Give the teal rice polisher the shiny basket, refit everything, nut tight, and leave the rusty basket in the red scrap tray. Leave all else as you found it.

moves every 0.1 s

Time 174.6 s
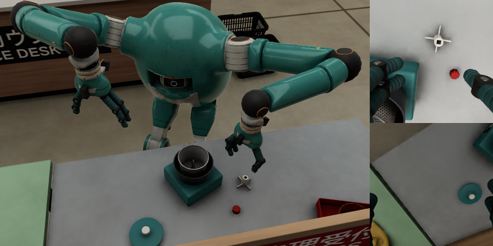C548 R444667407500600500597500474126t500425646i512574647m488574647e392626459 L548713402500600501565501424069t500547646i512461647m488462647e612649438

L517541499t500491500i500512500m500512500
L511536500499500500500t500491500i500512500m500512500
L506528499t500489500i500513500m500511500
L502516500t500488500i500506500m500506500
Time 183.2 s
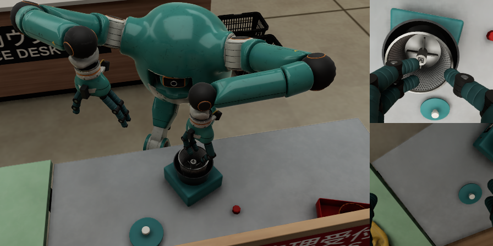C548 R443667407500600500597500474126t500425646i512574647m488574647e392626459 L513704400499600500567500426031t500525646i512477647m488477646e585638417

L531495475500504499500
L536502473500505499500e522508511
L536508473500505500500e521509511
L533519475500504500500e517511508
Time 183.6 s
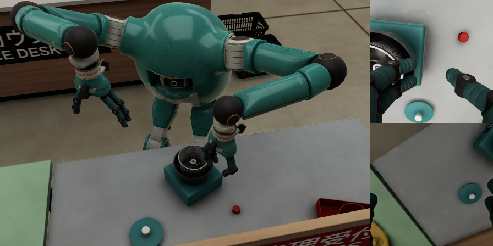C548 R444667407500600500597500474126t500425646i512574647m488574647e392626459 L529706388499600501562501422034t500526646i512475647m488475646e594642422

L529530477499504499500e512512504
L524537480499505499500
L520539483500505500500
L517538487500504500500
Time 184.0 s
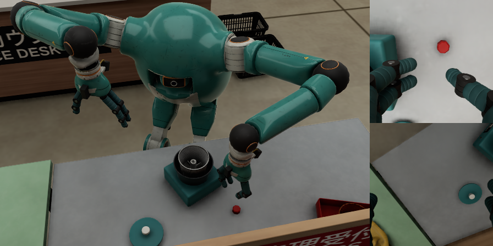C548 R443667407500600500597500474126t500425646i512574647m488574647e392626459 L539722380500600501556501417034t500526646i512475647m488475646e598648423

L513535490499504500500
L510529492499504500500
L507522494500504500500
L504512497
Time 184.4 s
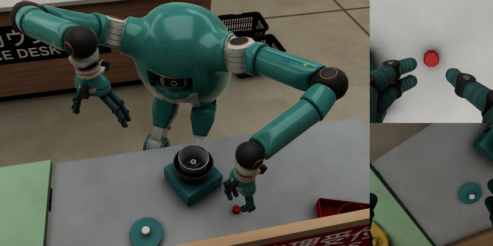C548 R444667407500600500597500474126t500425646i512574647m488574647e392626459 L543733377500600501551500414034t500526646i512475647m488475646e599652421

L501504500
hold
hold
L500508499
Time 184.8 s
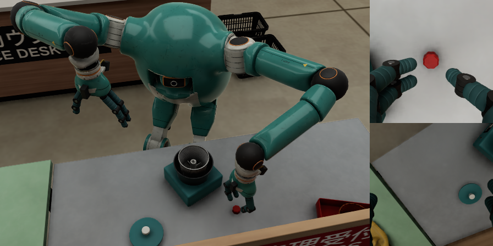C548 R444667407500600500597500474126t500425646i512574647m488574647e392626459 L543734377500600500551500414034t500526646i512475647m488475646e599652421

L500516499
L500519499e496502496
L500518499t500496500i500504500m500504500
L500515500t500488500i500512500m500512500
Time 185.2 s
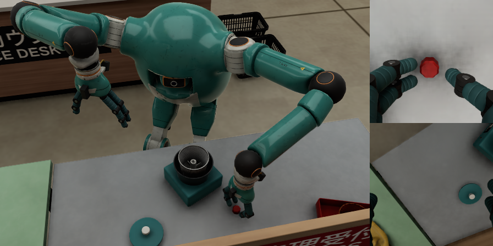C548 R443667407500600500597500474126t500425646i512574647m488574647e392626459 L543742377500600500551500414031t500524646i512477647m488477646e597654420

L500511501i500512500
L500506500t500496499i500503499m500503499
Lt500492497i500506498m500506498
Lt500486494i500510496m500509496
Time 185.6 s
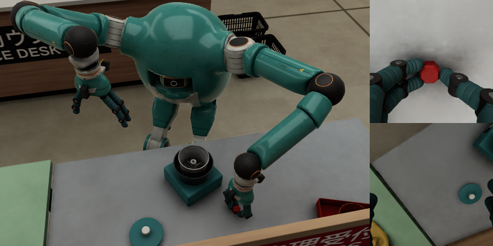C548 R444667407500600500597500474126t500425646i512574647m488574647e392626459 L543744377500600500551500414016t500517645i512483646m488484646e597655419

Lt500485494i500511496m500510496
Li500512496m500510497
hold
L500498500
L500488500500498500500
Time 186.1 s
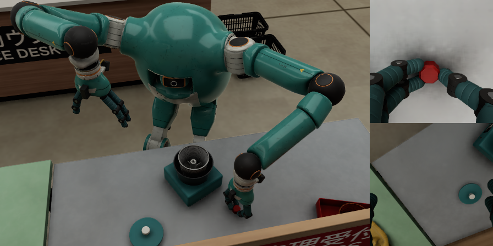C548 R444667407500600500597500474126t500425646i512574647m488574647e392626459 L544743377500600500552500414015t500516645i512484646m488485646e597655419

L499475501499494500500
L495462505500490500500
L490454508500488500500
L486452511500487500500
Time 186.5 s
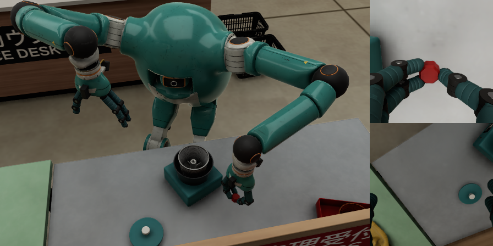C548 R444667407500600500597500474126t500425646i512574647m488574647e392626459 L540726379500600499564500423015t500516645i512484646m488485646e599651422

L483453513500487500500e497483504
L478456517501487500500e493483501
L473461521501487500500e491484499
L469468524500487500500e486484496
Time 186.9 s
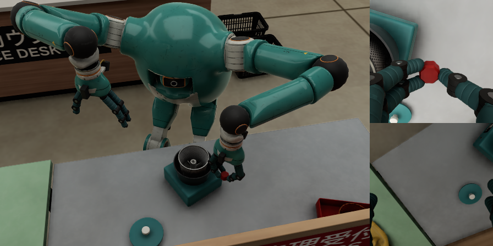C548 R444667407500600500597500474126t500425646i512574647m488574647e392626459 L530708387500600499578500438015t500516645i512484646m488485646e596644423

L466474526500487500500e483484494
L464485528501487500500e478486491
L464496528501487500500e477489490
L469507524501487501500e478493490
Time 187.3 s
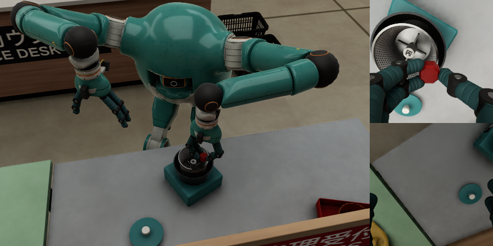C548 R443667407500600500597500474126t500425646i512574647m488574647e392626459 L514703399500600500589499454015t500516645i512484646m488485646e587637419

L476514519500487501500
L486518511500491501500
L494519504
L499512501501499500500
